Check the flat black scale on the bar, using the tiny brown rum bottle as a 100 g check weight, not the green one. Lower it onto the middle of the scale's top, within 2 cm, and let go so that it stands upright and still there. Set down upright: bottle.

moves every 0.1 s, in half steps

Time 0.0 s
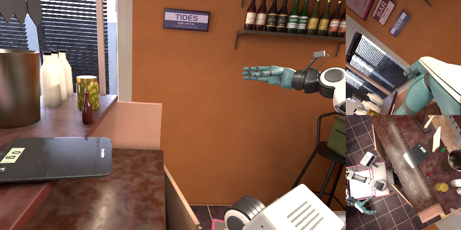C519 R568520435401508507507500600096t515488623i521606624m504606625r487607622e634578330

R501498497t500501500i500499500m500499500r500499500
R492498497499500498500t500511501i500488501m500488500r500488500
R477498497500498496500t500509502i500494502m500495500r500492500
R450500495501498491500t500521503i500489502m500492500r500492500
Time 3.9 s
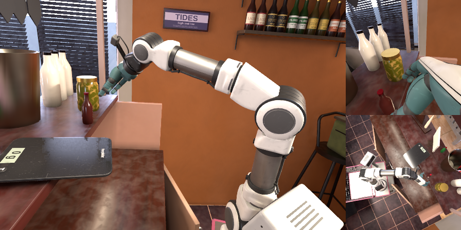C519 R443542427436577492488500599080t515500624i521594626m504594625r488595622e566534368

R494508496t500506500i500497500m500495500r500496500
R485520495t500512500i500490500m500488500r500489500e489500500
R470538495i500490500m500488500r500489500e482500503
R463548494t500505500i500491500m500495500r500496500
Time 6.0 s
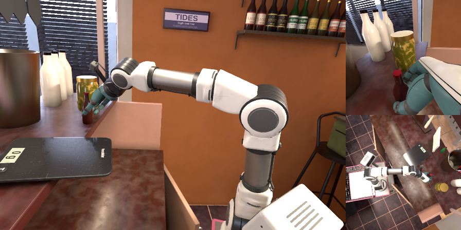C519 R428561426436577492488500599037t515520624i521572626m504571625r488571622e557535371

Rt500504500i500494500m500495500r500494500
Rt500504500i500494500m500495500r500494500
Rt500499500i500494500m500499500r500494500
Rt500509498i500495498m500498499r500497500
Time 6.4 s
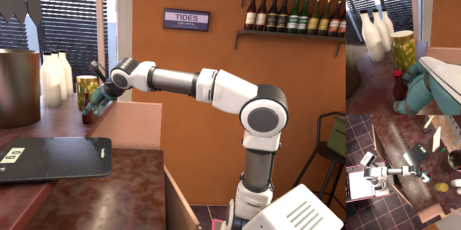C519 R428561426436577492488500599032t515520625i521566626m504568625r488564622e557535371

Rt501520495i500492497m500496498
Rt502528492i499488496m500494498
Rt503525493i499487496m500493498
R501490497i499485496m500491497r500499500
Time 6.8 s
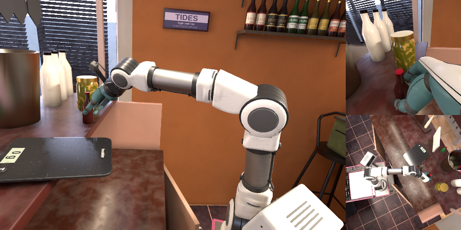C519 R428561426436577492488500599028t515525624i521567625m504569625r488563622e557535371

R503480497t502523493
R504464490
R505448476500498500500
R507442454500494500500
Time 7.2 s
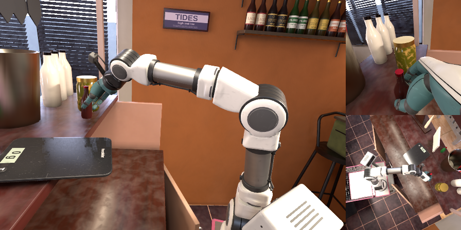C519 R429553423436577492488500599028t515525624i521567625m503568625r488562622e557535371

R510446431500488500500
R512458410500482500500
R514470405500478500500
R514480399500476500500
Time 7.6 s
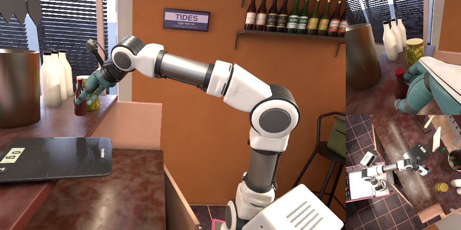C519 R431546405438577484475501597028t515525624i521567625m503568625r488562622e562534370

R513486397500474500500
R514492399500474500500
R515498401500474500500
R512502400500476500500
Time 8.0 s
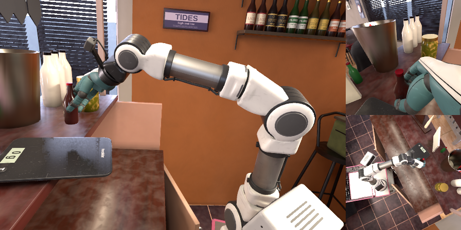C519 R433545384442577473458500591028t515525624i521567625m503568625r488562622e568535367

R511506402500478500500
R511512413500484500500
R510516431500490500500
R509516449500494500500
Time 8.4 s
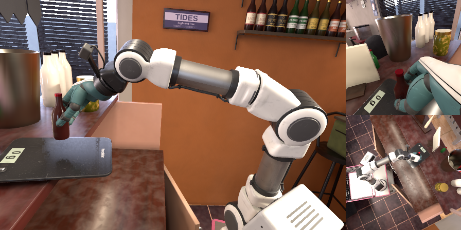C519 R435549367445577467449500586028t515525624i521567625m503568625r488562622e572535363

R507514471
R505510485
hold
hold
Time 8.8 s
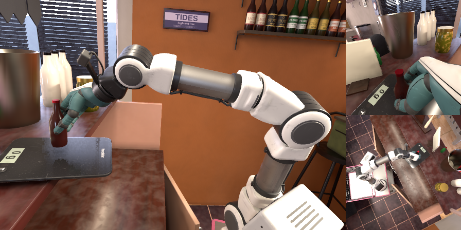C519 R435551364445577467448500586028t515525624i521567625m503568625r488562622e573536361

hold
hold
R504508500
R504516500
R504520498
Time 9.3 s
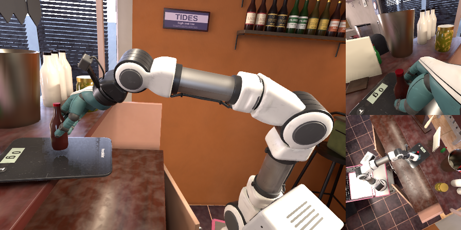C519 R435553364445577467448500586028t515525624i521567625m503568625r488562622e573536361

R502516499
R502512499
R503508501
hold
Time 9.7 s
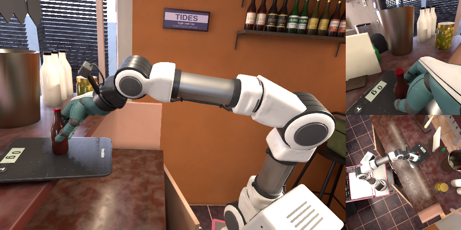C519 R435556365445577467448500586028t515525624i521567625m503568625r488562622e574536360

hold
hold
R504500498
R504502498
Rt501523493i499484495m501490497
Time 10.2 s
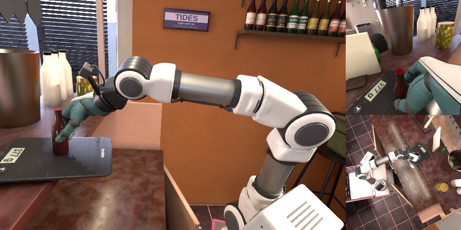C519 R435557365445577467448500586028t515525624i521567625m503568625r488562622e574536360

R501500497
hold
hold
hold
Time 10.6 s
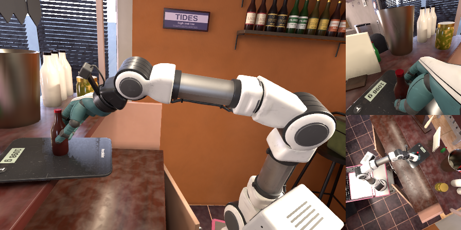C519 R435557365445577467448500586028t515524624i520567625m504568625r488562622e574536360

Rt500514497i500491498m500494499
Rt500502500i500498500m500499500
Rt500498500i500502500m500502500r500502500
R502498499t500497500i500504500m500504500r500504500
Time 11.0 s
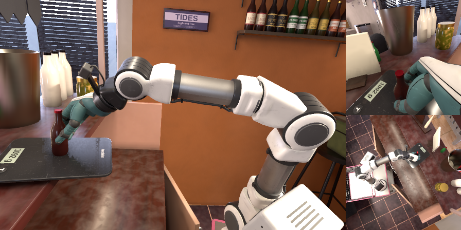C519 R435557365445577467448500586031t515522624i521568626m504569625r488563622e574536360

Rt500494500i500509500m500508500r500512500
R504496500t500484500i500517500m500516500r500520500
R510488502t500487500r500517500
R516478506t500493500r500512499
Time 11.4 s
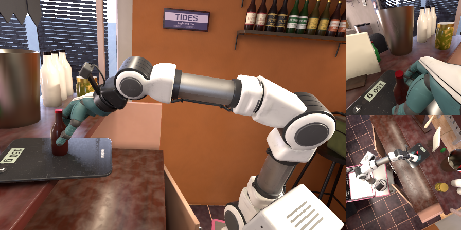C519 R436556365445577467449500586059t515509624i521583626m504584626r488581622e574536360

R524464512i500502500m500502500
R534452520r500502500
R545438525
R551430529
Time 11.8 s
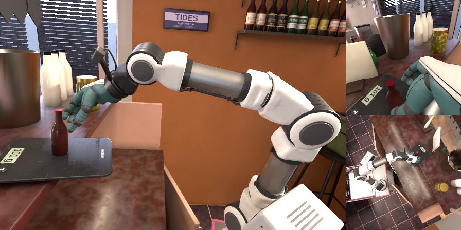C519 R442547369445577467448500586062t515508624i521585626m504586625r488586622e578536361

R550430527
R544440523
R533454517
R522468512
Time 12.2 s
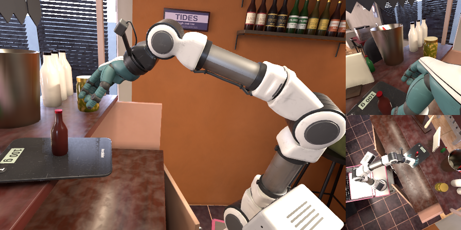C519 R450535374445577467448500586062t515508624i521585626m504586625r488586622e582536362

R510486504
hold
hold
hold
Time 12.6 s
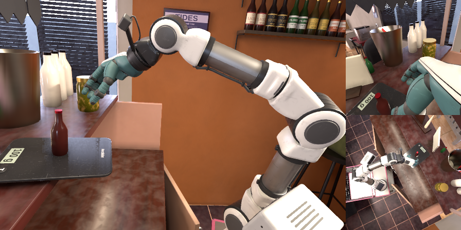C519 R451534375445577467448500586062t515508624i521585626m504586625r488586622e583536363

hold
hold
R504496498
hold
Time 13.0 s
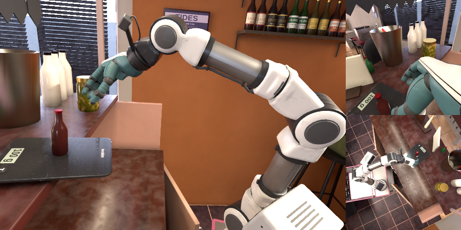C519 R451534375445577467448500586062t515508624i521585626m504586625r488586622e583536363

hold
hold
hold
hold
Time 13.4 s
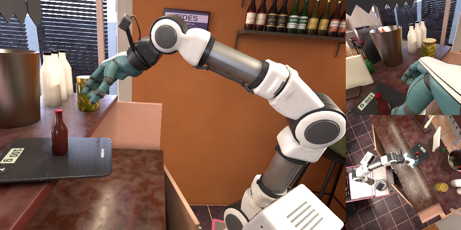C519 R452534375445577467448500586062t515508624i521585626m504586625r488586622e583536363

done
